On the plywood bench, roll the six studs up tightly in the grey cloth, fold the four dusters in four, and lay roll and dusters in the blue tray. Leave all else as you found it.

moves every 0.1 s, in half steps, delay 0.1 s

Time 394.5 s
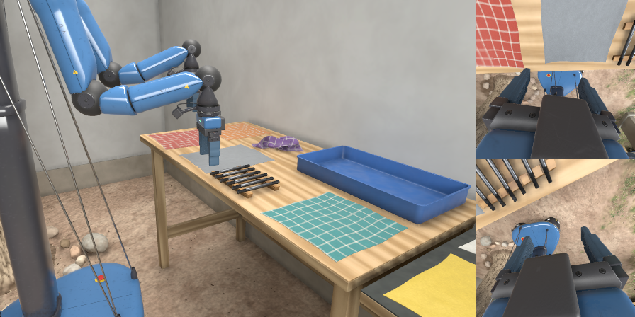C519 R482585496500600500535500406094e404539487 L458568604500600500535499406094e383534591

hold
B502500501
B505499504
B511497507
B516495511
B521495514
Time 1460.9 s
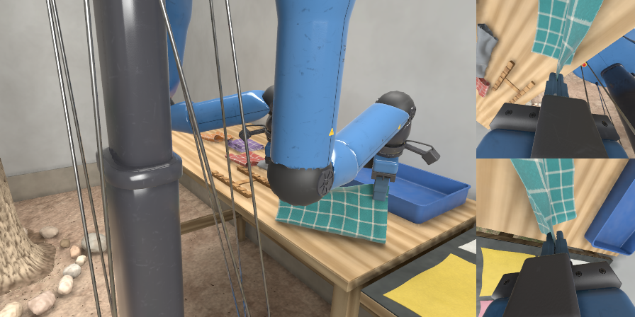C519 R590590443510596525536473589006e527548374 L533590466510596525464527411002e451546474

R510516518 L511516519500502500500
R510516518 L511516519
R507518516500502500500 L509518520500502500500
R507518516 L509520520
R507520516500502500500 L509522520500502500500
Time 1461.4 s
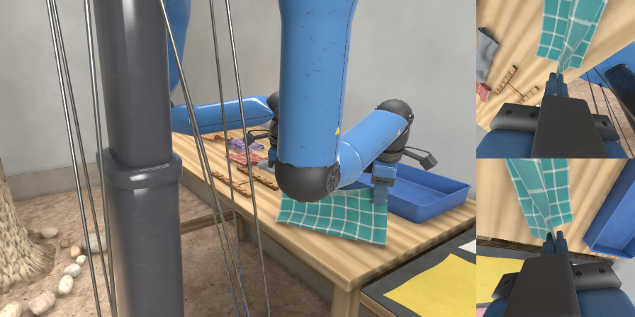C519 R592595448511596525538473588006e530548377 L535595472511596525462527412002e451546472

R507522516498502501500 L509522520498502501500
R506524515498502501500 L509522520498502501500
R508524514498504501500 L511522519498502501500
R508522514498504501500 L510524518496504502500
R506522513496502502500 L508522518
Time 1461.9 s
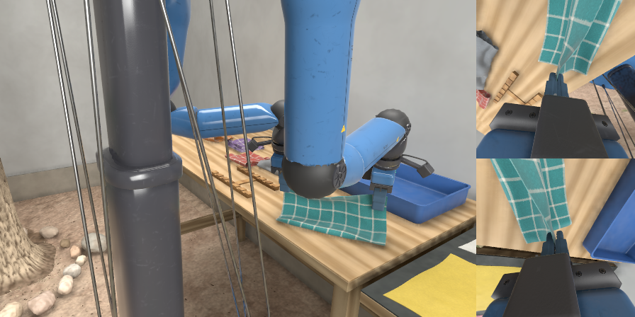C519 R594601452510597523541475588006e533548380 L538601478510597523460525412002e452546469

R506522513 L507522516498502501500
R506520513498502501500 L507522516498502501500
R505520511496502502500 L507520516496502502500
R505520511496502502500 L506520515496502502500
R507520510496502502500 L508520514498502501500
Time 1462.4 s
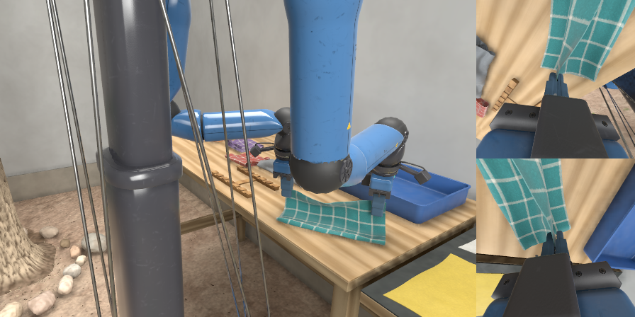C519 R596608456509598520542478588006e537548384 L540608482509598520458522412002e455547467

R507520510496502502500 L507520512498502501500
R504518509 L505518511496502502500
R503516507498502501500 L505516511496500502500
R503514507496502502500 L504514509496500502500
R502514505496500502500 L505516507
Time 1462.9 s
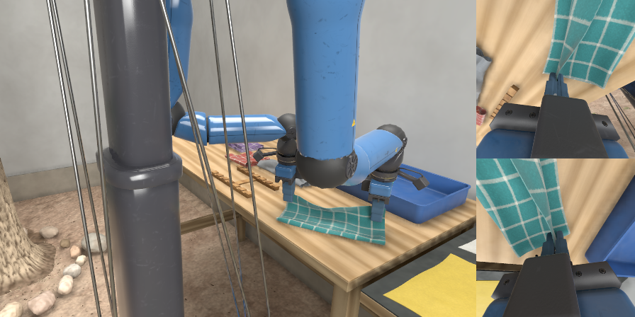C519 R597613458508598517544481588006e540547388 L542613486508598517456519412002e458547466

R504516505496500502500 L505516507498502501500
R504514505 L502514505496502502500
R503510503498500501500 L502510504496500502500
R501508502498500501500 L503506503
hold
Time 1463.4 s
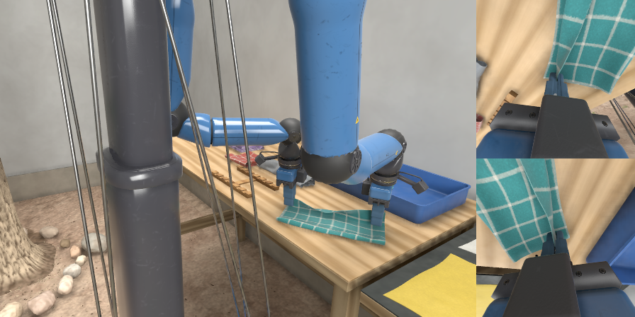C519 R598617460507599514544484588006e542546391 L543617487507599514456516412002e461548466

L500500500
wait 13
R501500502500500500503 L501500502500500500507
R502500505500500500515 L502500505500500500519
R504498509 L504500509
R507498510500500500526 L505498511498500501525
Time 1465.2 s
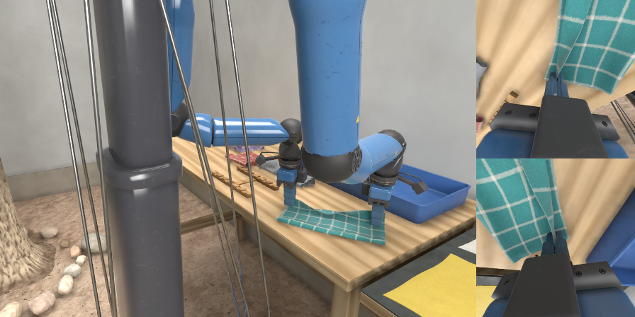C519 R598617460507599514544484588006e543546392 L544617488507599514456516412007e461548466

R507498510 L505498511
R504500509500500500506 L504498509500500500505
R503498507 L505498507
R503496507 L505498507
R502494505 L502494505
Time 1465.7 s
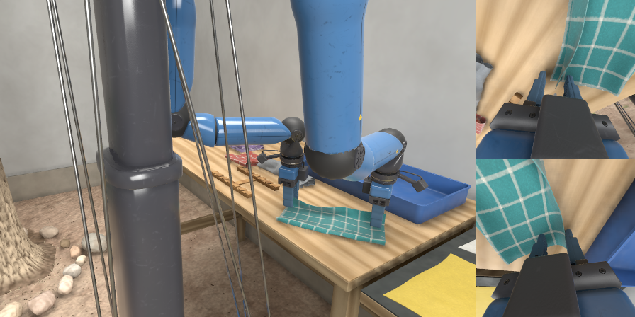C519 R600617463507599514544484588038e545546394 L545617491507599514456515412037e463548466

R502490504 L502490504
R501484502 L501484502
R501478502 L501478502
R501474502 L501472502
R501470502 L499472503
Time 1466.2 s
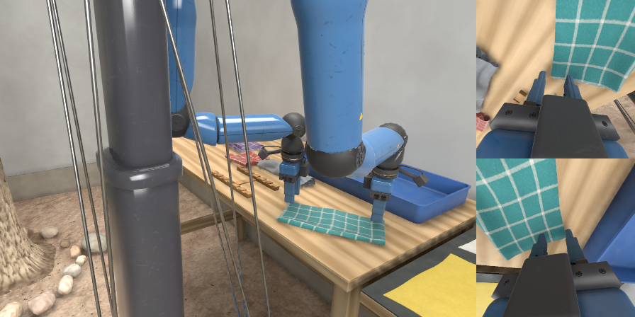C519 R600613464507599514544484588038e545545395 L546613492507599514455515412037e464548466

R501470502 L501472502
R501474502 L501472502
R501478502 L501476502
R501480502 L501482502
L500490500
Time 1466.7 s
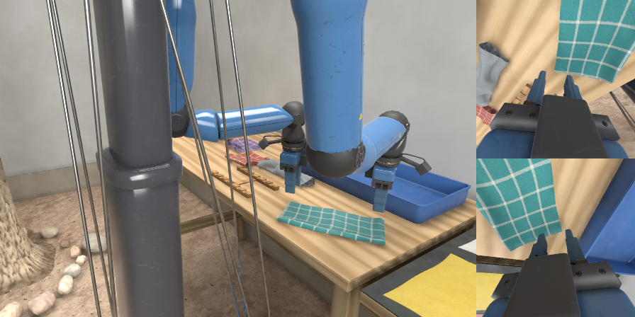C519 R601606465507599514544484588038e545545395 L546606492507599514456515412037e464548466

hold
hold
hold
R497498493498506501500 L508500499500504500500
R496498486498510501500 L517498499500510500500
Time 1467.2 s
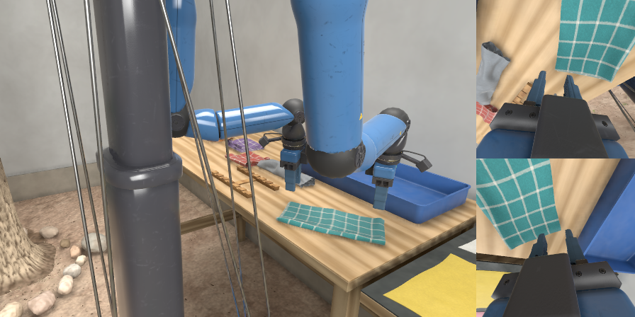C519 R600604464507599514545484588038e545545395 L546605492507599514455515412037e464548466

R494498481500514500500 L525498498498514501500
R492498477501518502500 L529498496498518501500
R491498474499520503500 L533496494498520501500
R492498471498522501500 L536496493498522501500
R490498472498524501500 L541498493498526501500
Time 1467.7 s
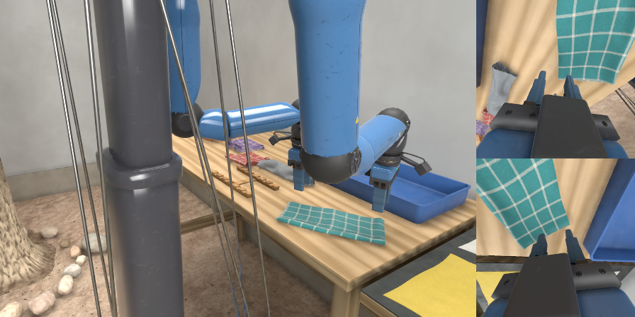C519 R598604458508599512559485580038e542546391 L554604491509599511442514420037e470548467

R488498473499526503500 L544498490497528499503
R488498473499528503500 L545498487497528499500
R489498474497528503500 L546498484498528501500
R488498477497528503500 L545496483497528503500
R488500477499530503503 L544498481497528503500
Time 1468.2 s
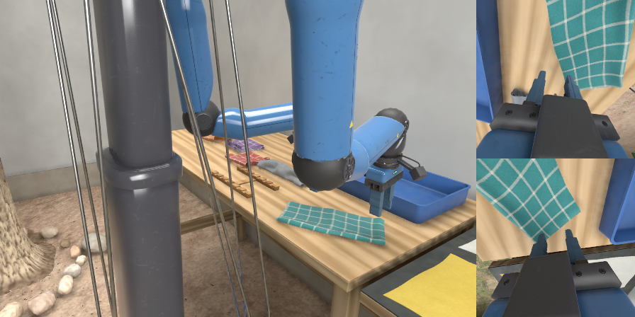C519 R596603452509599509576488564038e538548386 L565604488510599507424512436038e480548469

R491498480499528503500 L544498481498528501500
R492498482499528503500 L539498481498528501500
R491500484499526503500 L535498480498526501500
R492500486499524503500 L535498480499526503500
R493500490497524503500 L533500481499524503500
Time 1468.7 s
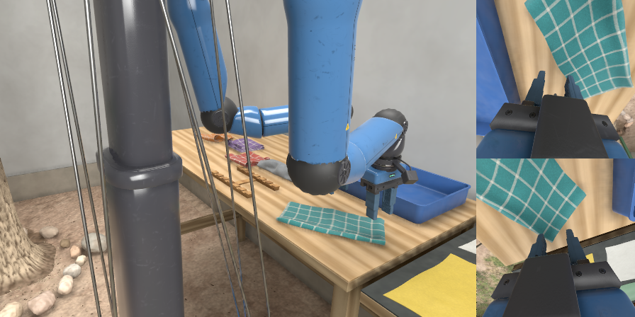C519 R593603446508600506591491539041e535548383 L577603482509600502409509461040e491546470

R493502490497524503500 L530502483497524503500
R493504490500524504500 L529504481497524503500
R495506489500526504500 L530504478499526503500
R496508491500526504500 L529506476500526504500
R496510491498526505500 L529508476500526504500
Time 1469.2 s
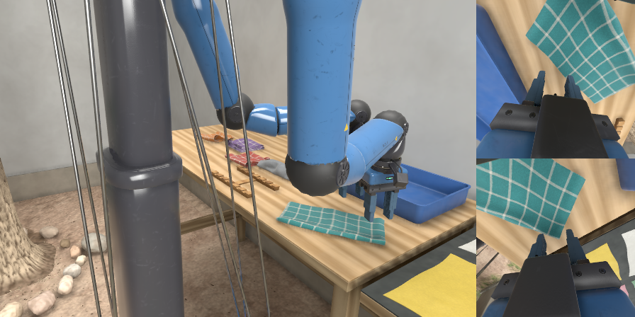C519 R591604443505600503599494516041e535548382 L586604477506600499401506484040e501543471

R497510493498526505500 L529510476500526504500
R498510495500526504500 L527510477500526504500
R498512495500526504500 L525510478500526504500
R498512496500526504500 L523512477500526504500
R498512496502524504500 L521512478500524504500
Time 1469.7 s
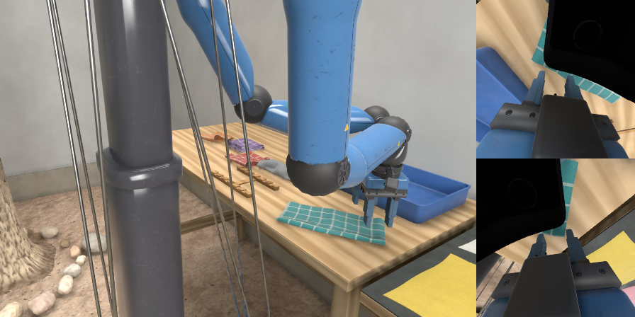C519 R590608441501600501600499491041e535548382 L593608471501600498400501509040e513539469

R500512496502522505500 L522512480500522504500
R500512496501520506500 L518510481502520504500
R502510499500520504500 L516510482502520504500
R502510499501518502500 L514510483502518504500
R502510499501514502500 L511510486502514504500
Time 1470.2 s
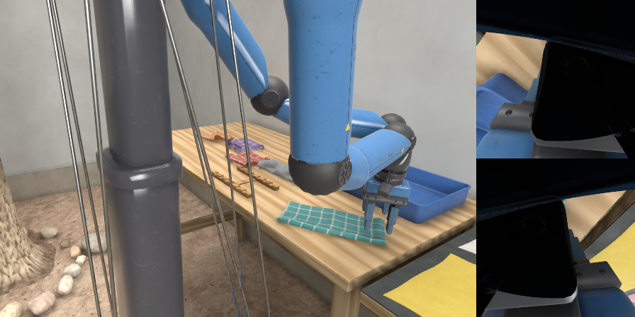C519 R591611441497600502595504471041e536548383 L598611465496600499404496529040e522533467

R501508497502512504500 L508508488501512502500
R502504499501510502500 L507504490501510502500
R500502500
hold
hold
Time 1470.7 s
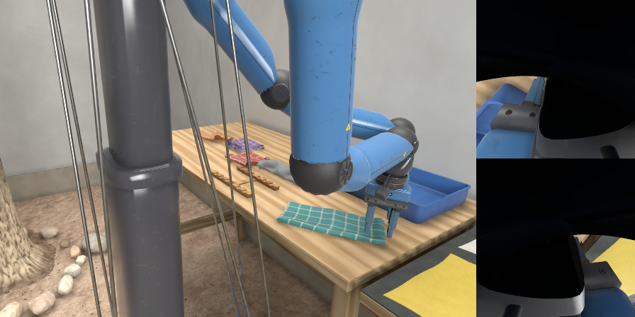C519 R591613440495600503593505463041e536548383 L600613463494600501407494537040e528529465

R499506498 L500506500
R501512497 L502512499
R504516498 L505516498
R506516499 L505518498
R504516498 L504516498
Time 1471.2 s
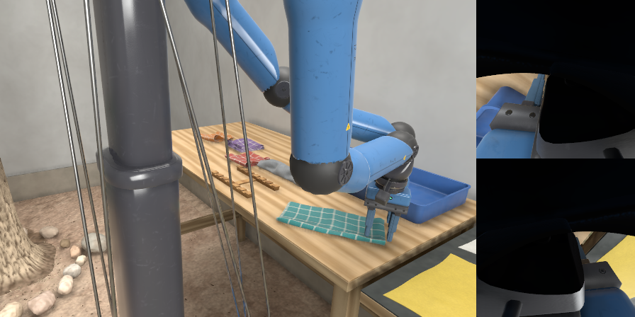C519 R591615440495600503593505463041e537548383 L601616462494600501407494537040e530527465

R502514499 L500514500
R500512500 L500510500
R499508498 L500506500
R499506498 L500506500
L500504500500500500497
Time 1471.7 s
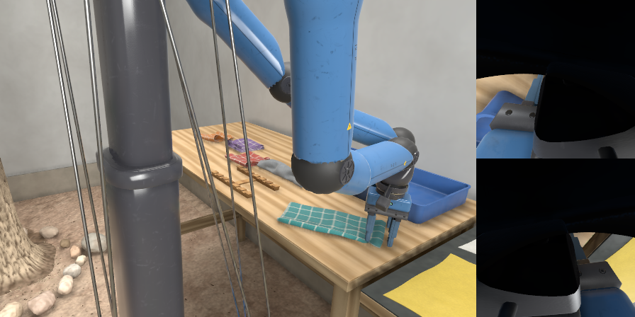C519 R592619440495600503593505463041e537548384 L601619462494600501407494537040e533525465

R500502500 L500504500500500500490
L500504500500500500490
L500502500498500501490
hold
L500502500500500500510
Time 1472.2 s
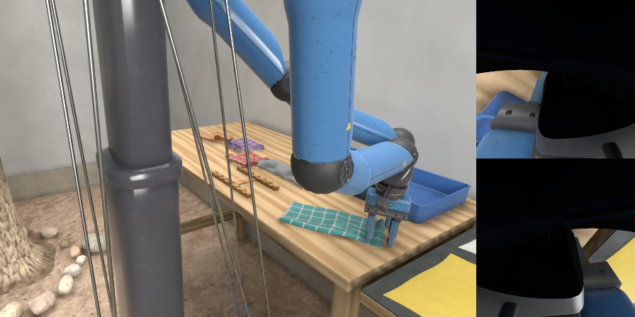C519 R592619440496600503593505463041e537548384 L601619462494600500407494537030e534524465

hold
hold
hold
hold
L502504499
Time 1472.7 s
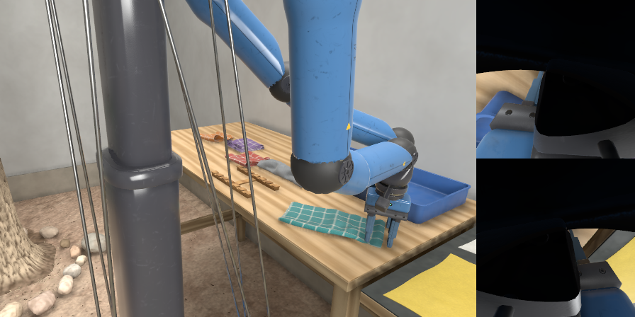C519 R592619440496600503593505463041e537548384 L601619462494600500407494537040e533524465

hold
hold
R498502501501500502494 L498502501500502500495
R496502502501500502489 L496502502501502502490
R495502502502500504500 L495502502
R493502503502500504484 L492502501501500502485
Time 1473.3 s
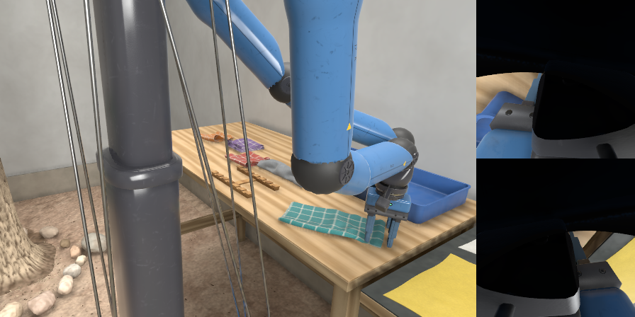C519 R592619440495600503593506463041e537548384 L601619462494600501408494538033e533525465

R491502504 L493502503501500502492
R489502505501500502490 L493502503499500503492
R491502504 L491502504
R495502502501500502497 L493502503501500502497
R496502502 L495502502
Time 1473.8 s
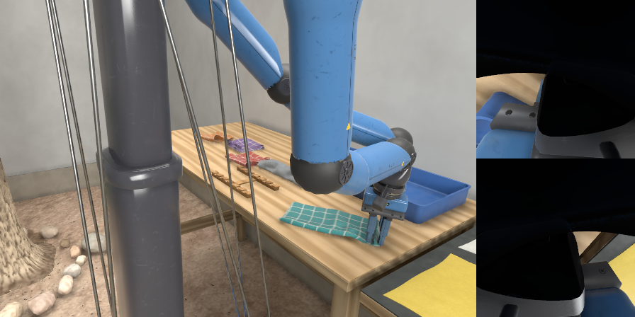C519 R590619441494600504593507463016e537548384 L599619463492600501408492538015e532526465

R496502502501502502495 L496502502501500502497
R496502500 L495502502
R496502500501500502494 L495502502500498500494
R493502503500500500494 L493502503500498500494
R492504501 L493502505500500500500
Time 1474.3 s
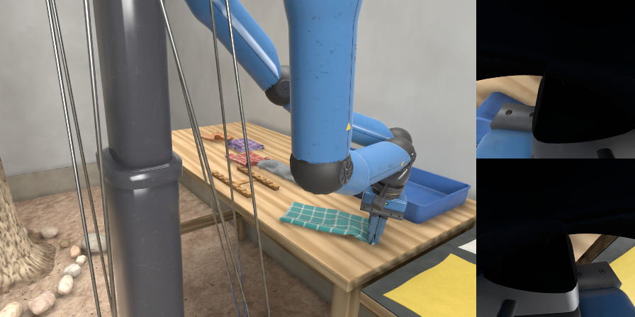C519 R589619441492600505592509463005e537548383 L598619463491600501408492537006e531527465

R496504500500500500500 L495502504
hold
hold
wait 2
R500498500499500498500 L499498503499500498500
R499492498498500496500 L499492503498500496500
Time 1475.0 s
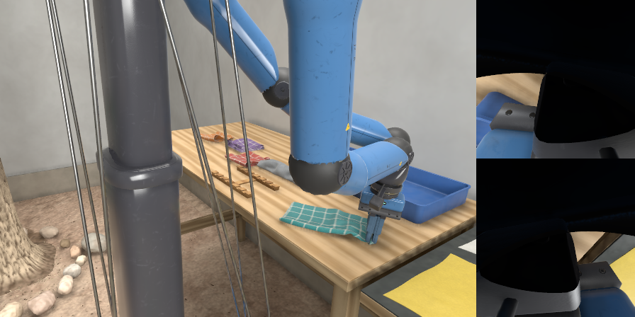C519 R588619441493600505592509463004e536548383 L597619464491600501408491537006e530528466

R499484498498500495500 L501482502499500494500
R500476500497500493495 L500476500499500492490
R498472501496500491500 L499474498496498491500
R500472500496500491500 L500472500496498491500
R498470501496500491500 L498468501496500491500
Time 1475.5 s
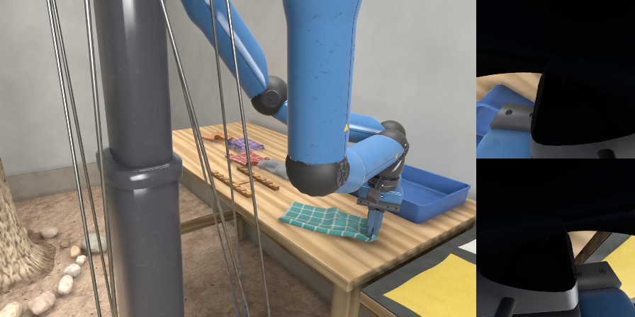C519 R588615441498600503593503463003e535548382 L597615464497600500407497538006e522533466

R498466501496500491500 L496466502496498491500
R496462502495498489500 L493464503495496489500
R496462502495496489500 L493462503495496489500
R496466500496496491500 L493466503496498491500
R496474500497498493500 L495474502497498493500
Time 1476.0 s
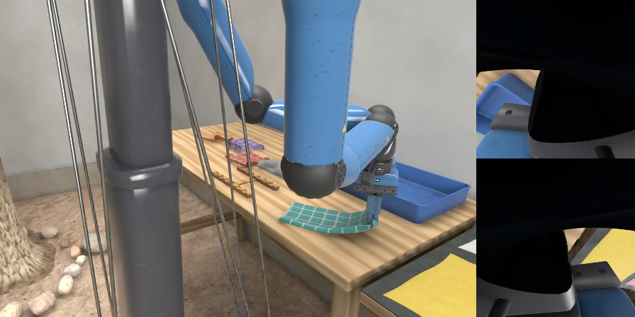C519 R587604442508600499593492464002e533548380 L596604464507600495407509535004e512539468

R498486501 L498486501
R500496500499500498500
hold
R500500500
hold
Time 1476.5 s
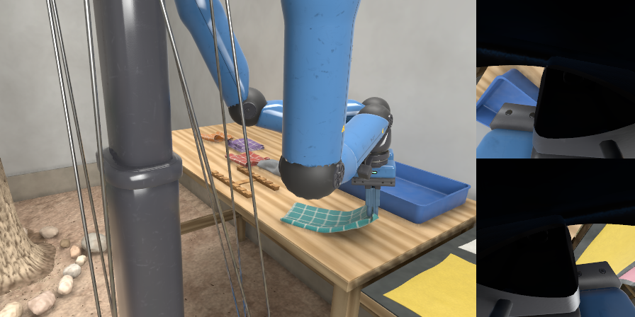C519 R587601442512599498593488465002e532548379 L595601465510599494407512534004e509540468

R498498501 L498498501
R497486499498498496500 L496486500500498496500
R499474498497496493500 L494474501499494492500
R497462499496492491500 L494462501496492491500
R497452499497490488500 L492452501495492489500
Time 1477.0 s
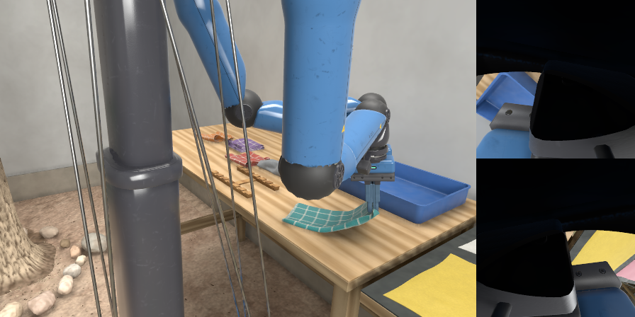C519 R586597442515599497593484467002e532548379 L594597465514599493406516532004e507541468

R497446499496490486500 L490446502496490486500
R500444500494490485500 L490444502495488485500
R500444500494490487500 L492444501496488486500
R501448502496490486500 L493448503496490486500
R503452503498488486500 L493452505496488486500
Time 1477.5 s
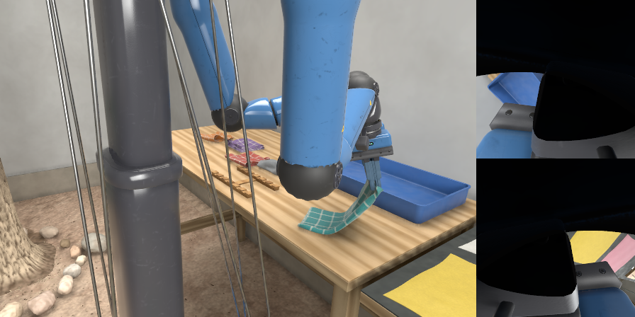C519 R586582442528596495593471478002e531548379 L592581465528596492407529522004e499544468

R506454504496488486500 L494456507497488488500
R510456507496488486500 L498456510499488487500
R511458510498486486500 L501458513498486486500
R514456511498486486500 L504458514498484486500
R516456512498486486500 L504458514499484487500
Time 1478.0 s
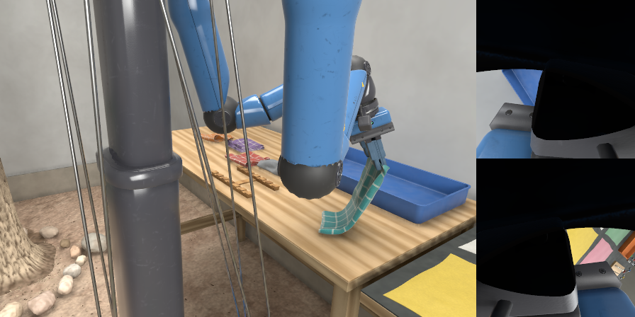C519 R588569444541591497590459490002e532548380 L591569468541591494409541510004e493546469

R517458514499484487500 L505458515501484487500
R521460517501484487500 L505458517500484485500
R521460519501484487500 L507460516501484487500
R521460519501484487500 L510460518501484487500
R523460518501484487500 L511460519501484487500
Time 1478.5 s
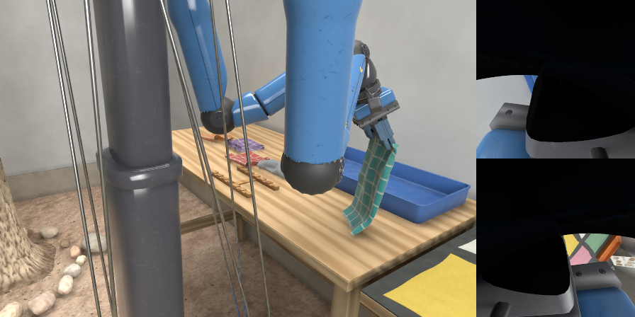C519 R594558448552585504585448503002e533548383 L593558472553585501415553496004e492546469

R524462520501484488500 L511464519500484489500
R522466521502484490500 L510466518500484491500
R522468521500486491500 L510466518503484492500
R524468520501486493500 L511466519503484492500
R526468524501484493500 L511468521501484493500
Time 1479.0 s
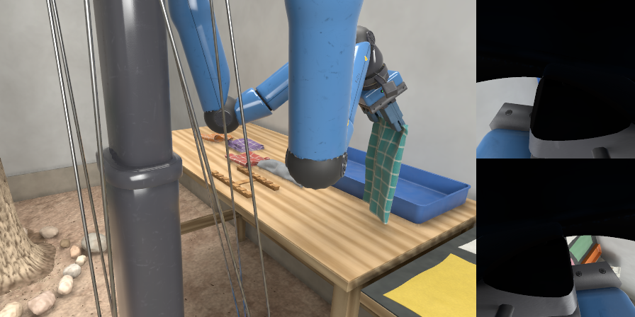C519 R600548454559580513579440515002e536548388 L596548478560580510422560484004e494546469

R526466526501482493500 L514468522501482493500
R529466527501482493500 L515466524502482495500
R531468530504482494500 L518468525502482495500
R533470531502484495500 L518470527502484495500
R533474531502486495500 L522474525502484495500
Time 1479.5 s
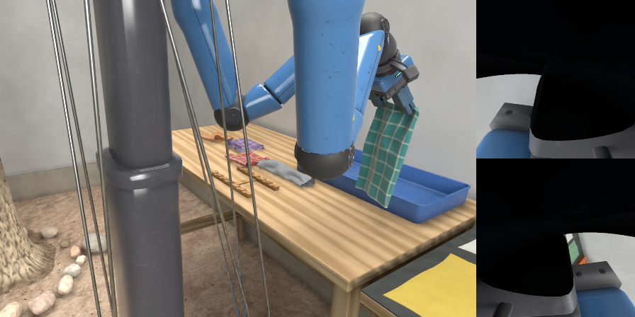C519 R608539461560576524572435526002e541546394 L600539484561576521429565473004e500544469

R533478529503486497500 L524478524501486497500
R534484529501488497500 L526484524501488497500
R537490525501490497500 L528490525501490497500
R537494525500492500500 L532494523500494500500
R539498524 L536498523500494500500
